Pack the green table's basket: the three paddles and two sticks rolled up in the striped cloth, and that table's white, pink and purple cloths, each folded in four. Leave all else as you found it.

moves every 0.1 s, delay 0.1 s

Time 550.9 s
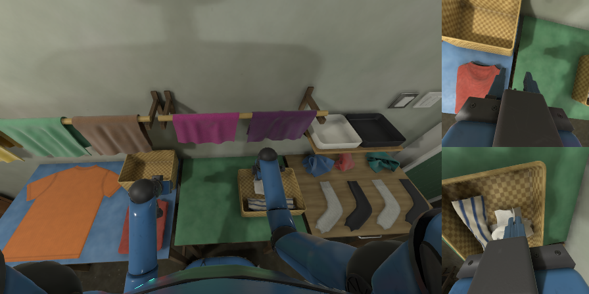C552 R549702355500600509496491600003e550650270 L439671330498587549600500504040e444653229 E497552

R523490501502500500500
R522491501502500500500
R519494501
R514495501501500500500
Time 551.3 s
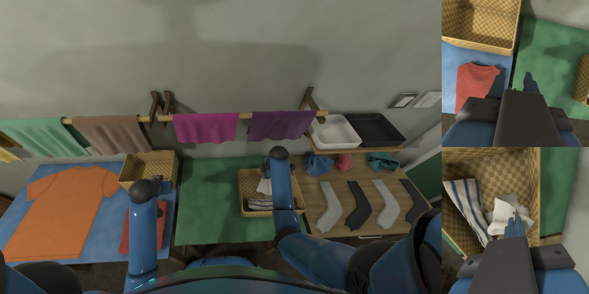C552 R559698355499599511496488599003e553650269 L439671330498587549600500504040e444653229 E497552

R508497500
hold
hold
hold
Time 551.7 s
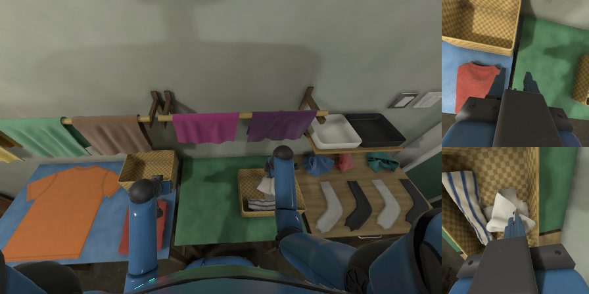C552 R562697355499599512496488599003e554650269 L439671330498587549600500504040e444653229 E497552

hold
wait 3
R501507504 L505498500500503502500
R503515508499500499500 L511498501500507504500
R503519510498500499500 L514498502500510505500
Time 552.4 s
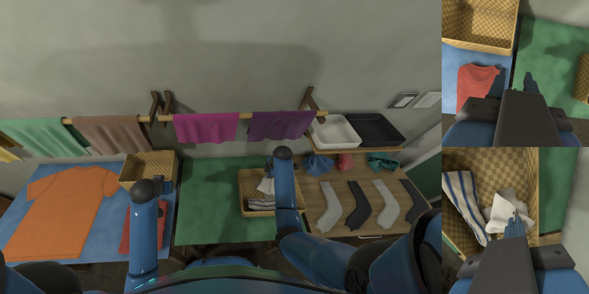C552 R563700356500599512496488599003e554650270 L440670330498587549600502500040e444653229 E497552

R503521510498500500500 L516498502500511506500
R503523508498500500500 L517499501500511506500
R502523506497501500500 L516500500500512506500
R501520504 L516500500500512507500
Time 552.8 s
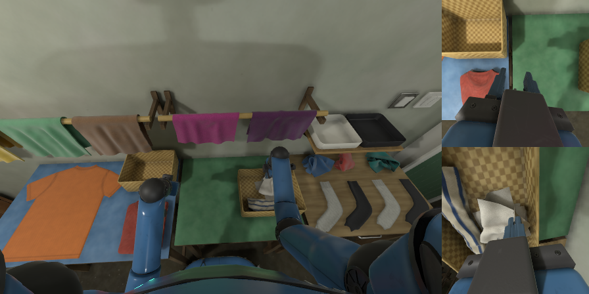C552 R564710360500600507496493600003e555647276 L447670331498587550598512484040e442653230 E497552

R500516503499500500510 L517499501500512507500
R500508502499500500504 L516500501500511506500
R500502500500500500509 L514501500499511506500
L513502500499511506500
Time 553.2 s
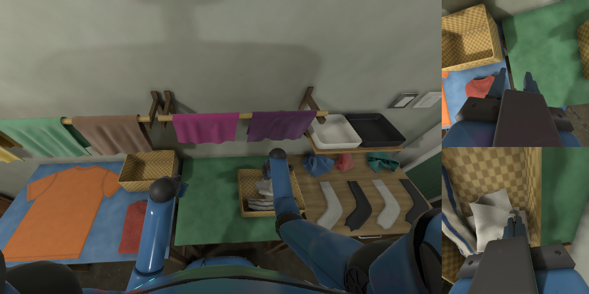C552 R564715362500600505497495600011e555646280 L455670331498587550592522466040e442653231 E497552

R500499499500500500515 L513502500499511506500
L513503500499511506500
R500500500500500500506 L513503501499511506500
L514503501499511506500
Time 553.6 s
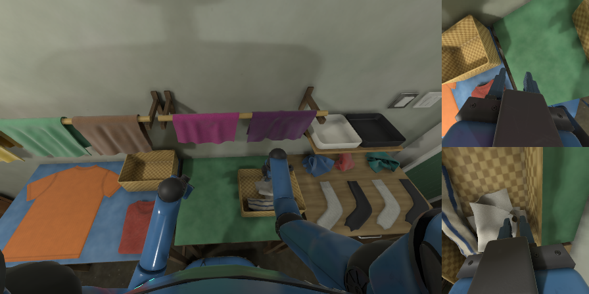C552 R564715361500600505497495600026e555646280 L460671331498587549582530451040e441653233 E497552

R500499500 L515503501499512506500
R500494500 L518503501499512506500
R500488499501500500500 L520503500499512507500
R501482498502500500500 L521503500498513507500
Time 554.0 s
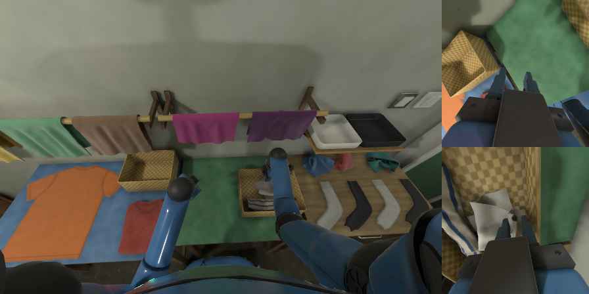C552 R564714361500600506497494600026e555646279 L468673332498588548568536437040e442654235 E497552

R502478498502500500503 L523503501498514507500
R503477498503500500500 L524504501498514507500
R504479497503500500505 L523504501498513506500
R507483495504500501500 L523505502498513506500
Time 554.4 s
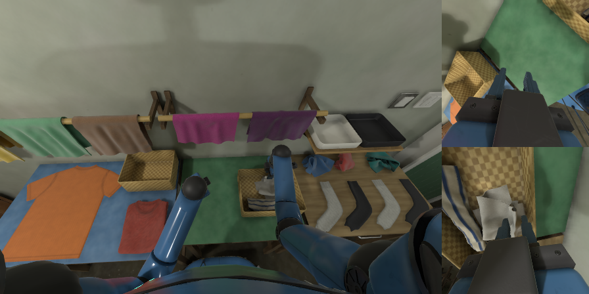C552 R565704360500600510497490599031e555647276 L478674332498589546549541423040e444654240 E497552

R511486493505499502503 L525505503498514506500
R517489488505499503500 L526506503498515505500
R522489485506499504500 L527507504498516504500
R526490483507499505500 L527508505499516504500
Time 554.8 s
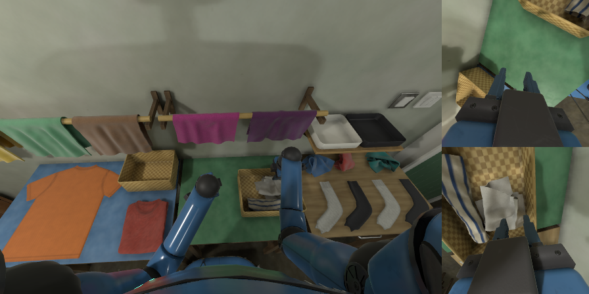C552 R571698356497598518496482598034e556650269 L489677333500590544527542413040e447653245 E497552

R528491482508499505504 L525508506499515503500
R527492483508499505500 L523507505499514503500
R524492485507499504500 L521506505499513503500
R520494487505499503500 L517505504500510502500
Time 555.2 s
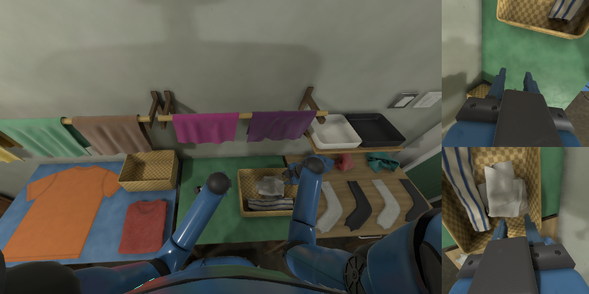C552 R582694349489595528497471596038e558652260 L499680335504591542507542409040e451653250 E497552

R515496490503499503500 L512504503500507501500
R508497495502500502500 L506502502500504500500
hold
R500500500
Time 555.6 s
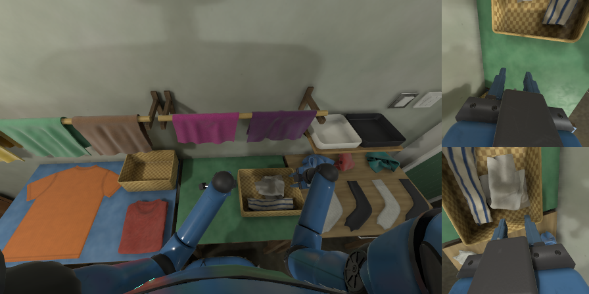C552 R588692345485593534497465594038e558652257 L505682337507591541495541409040e454652252 E497552

hold
hold
L501499500
R500499500e500504501 Le501504502
Re501508502 Le502508502
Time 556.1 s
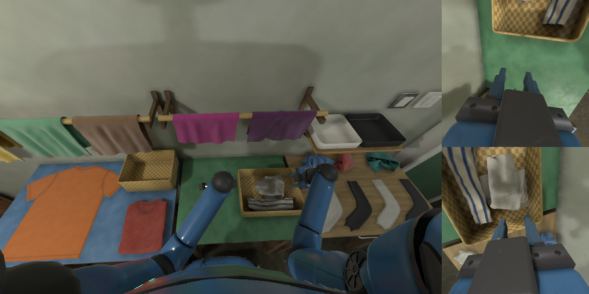C552 R588692345485593534497466594038e559652257 L505682337507591541495541409040e454652252 E497552

Re501511502 Le502511503
R500499500e502513503 L499499500e503512504
Re502515504 Le504514505
Re503517505 Le504516506
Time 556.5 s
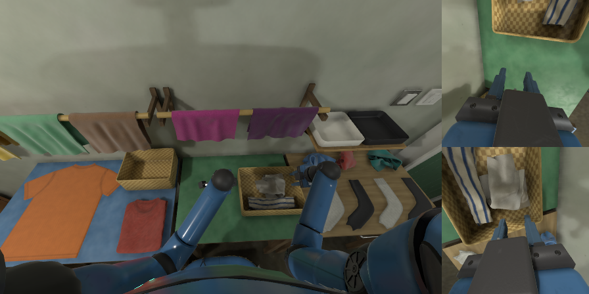C552 R588687345485593534497465594038e559652257 L505677337507591541495541409040e455652254 E497552

Re503518505 Le505517507
Re503518506 Le506517507
Re503518507 Le506517508
R500499500e504518507 Le506517508
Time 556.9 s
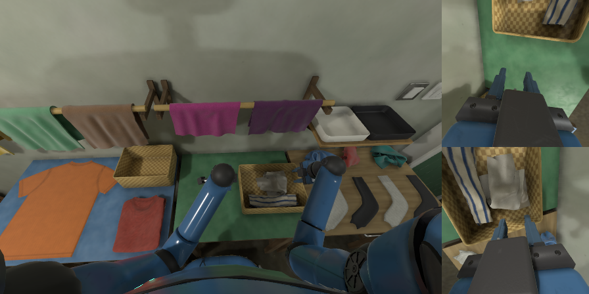C552 R588679345485593534497465594038e560652259 L505669337507591541495541409040e457651256 E497552

Re504518507 Le506517508
Re504518508 Le507517509
R500500500e504517508 Le507516509
Re504515507 Le506514508
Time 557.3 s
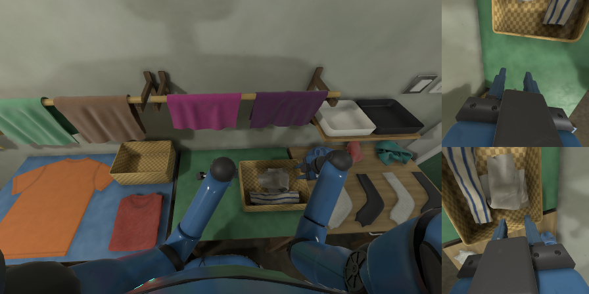C552 R588670345485593534497465594038e562651263 L505660337507591541495542409040e459650260 E497552

Re503512506 L500500500e505511507
Re503509505 Le504509505
R500500500e502507504 L500501499e503506504
Re501505502 Le502504503
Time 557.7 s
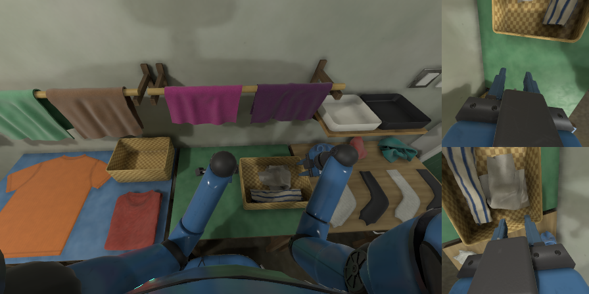C552 R588663345485593534497465594038e563650265 L505653337507591541495541409040e462649262 E497552

hold
L500500500
hold
hold
L509502502499501501500
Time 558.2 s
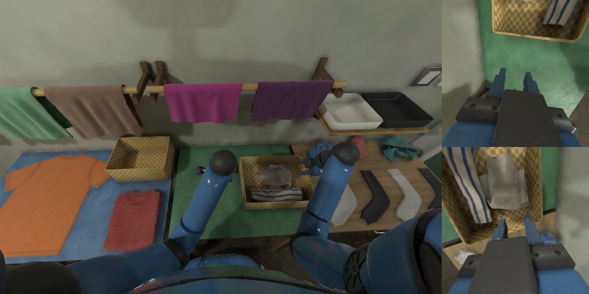C552 R588662345485593534497466594038e564650266 L505652337507591541495541409040e462648263 E497552

L518503504498502501500
L525504504498502501500
L529504505498502501500
L531505506498502501500
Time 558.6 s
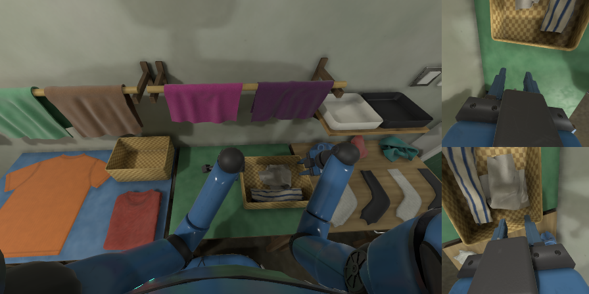C552 R588662345485593534497466594038e564650266 L512653338507592539492539408040e466646266 E497552

L532505506498502501500
L533506506497503501500
L533506507497503501500
L531507507497502500500
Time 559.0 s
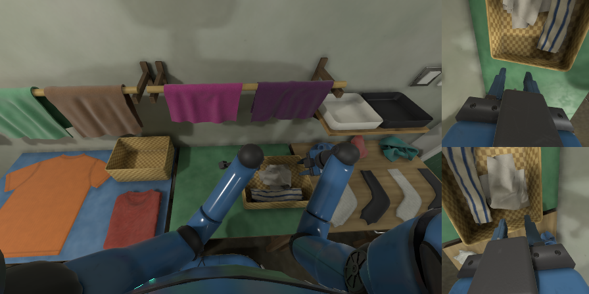C552 R588662345485593534497466594038e564650266 L526656341506594535488535407040e475642271 E497552

L528508506497502500500
L526511505496502501500
L524513505494501501500
L523517506493501500500
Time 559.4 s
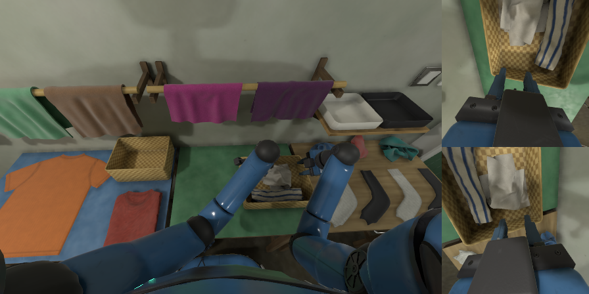C552 R588662345485593534497466594038e564650266 L539660343505595529485530406040e483636276 E497552

L523520506493501501500
L522521506492501501500
L520520505492501500500
L516516504494501500500
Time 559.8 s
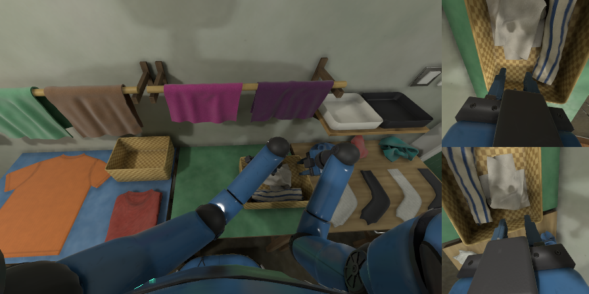C552 R588662345485593534497466594038e564650266 L550669346503598518483518403040e490627282 E497552

L511512503495500500500
L506506501
hold
hold
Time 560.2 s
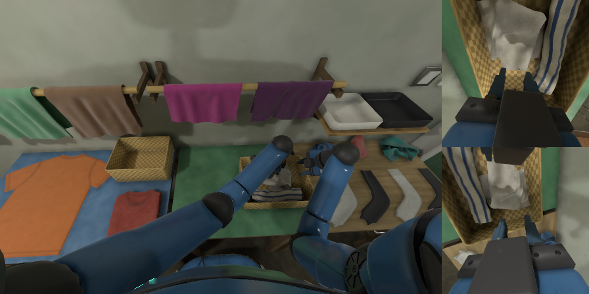C552 R588662345485593534497466594038e564650266 L555674347503599510483511402040e495620287 E497552

L499500500
hold
hold
R500503500 L500502500
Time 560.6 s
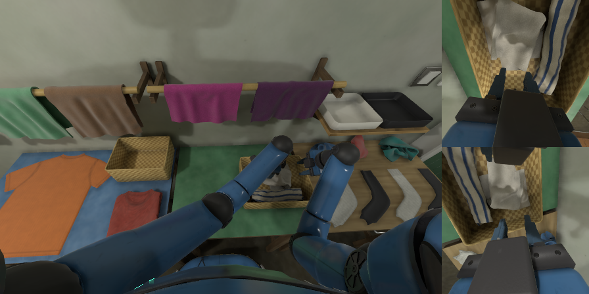C552 R588662345485593534497466594038e564650266 L555674347503599510483511402040e495620287 E497552

R500509500e500509500 L500508500e500508500
R500515499e500517501 L500515500e500517500
R500517500e500519501 L500517500e500519500
R500513501e500514501 L500513500e500514500
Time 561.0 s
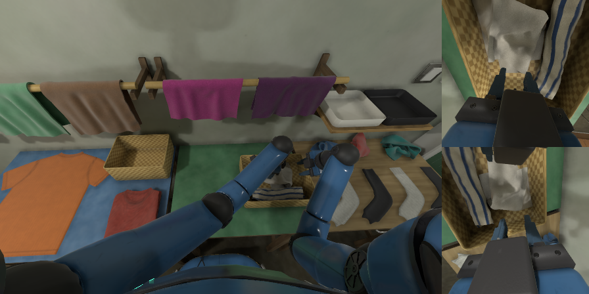C552 R588663345485593534497466594038e564649266 L555675347503599510483511402040e495619287 E497552

Re500507501 L500506500e500507500
hold
hold
hold
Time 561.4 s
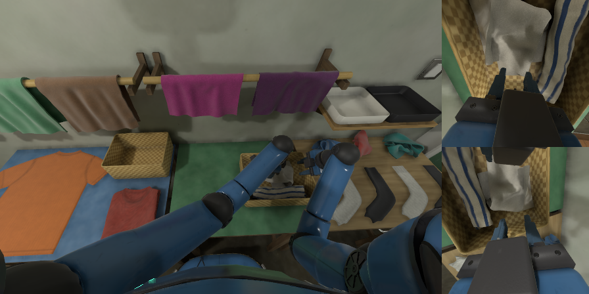C552 R588662345485593534497465594038e564650266 L555674347503599511483511402040e495620287 E497552

hold
L497502504498496500497
L494504508496492499500
L492505510495489498500
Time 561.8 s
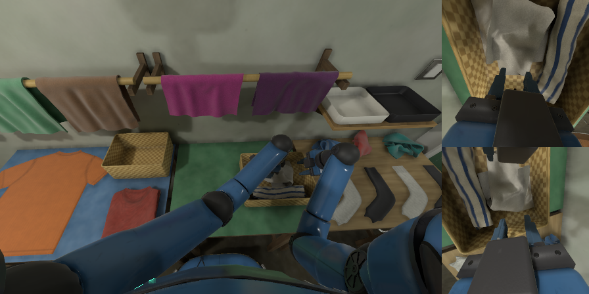C552 R588662345485593534497466594038e564650266 L554675348503600508487509401040e495620288 E497552

L491506511494488498500
L492507510495489498500
L495507508497491499494
R500500499 L496510505498494500500
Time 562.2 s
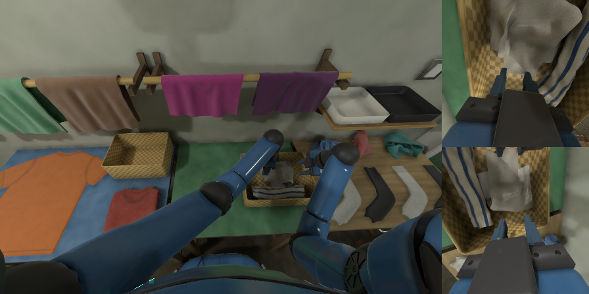C552 R588662345485593534497466594038e564650266 L551678353505600501504501400032e494615293 E497552

L498511502499497499500
L499512500500498499500
L500511500501498500500
hold
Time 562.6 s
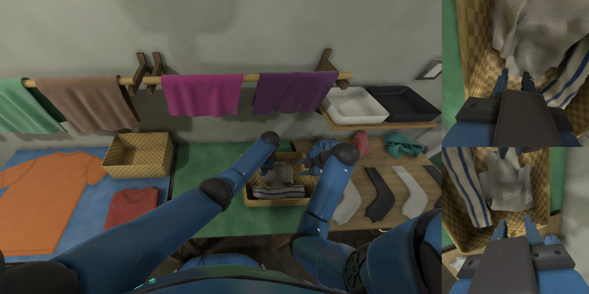C552 R588662345485593534497466594038e564650266 L550683354505600500509500400031e494613295 E497552

L500501500500500500500
hold
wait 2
L500501500
L500503500
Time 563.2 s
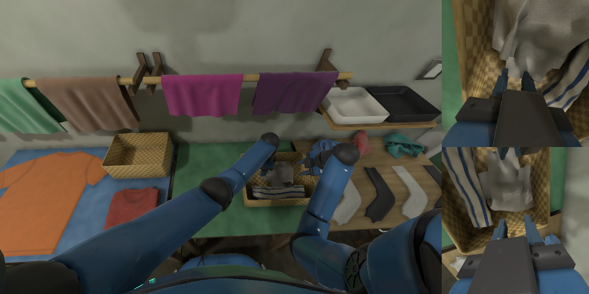C552 R588662345485593534497466594038e564650266 L550684354505600501510500400031e494613295 E497552

L500503500
L500502500
L500502500
L500503499500500500493
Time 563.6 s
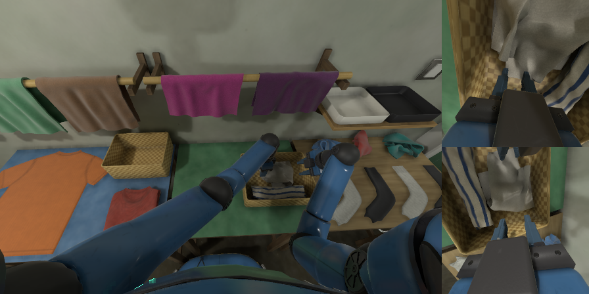C552 R588662345485593534497466594038e564650266 L550685354505600501510500400031e494612295 E497552

L500503499
hold
L500503499500500500504
hold
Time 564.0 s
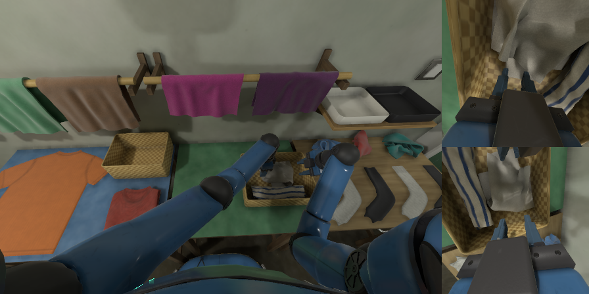C552 R588662345485593534497465594038e564650266 L550686354505600501510500400031e495612296 E497552

hold
L500503499500500500495
hold
hold
hold
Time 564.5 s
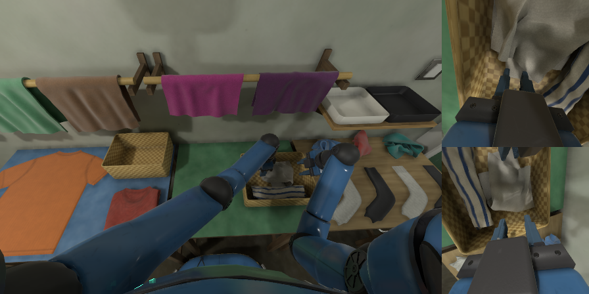C552 R588662345485593534497466594038e564650266 L550686354505600501510500400023e495612296 E497552

L500503499500500500494
hold
L499503499500500500495
L499503498
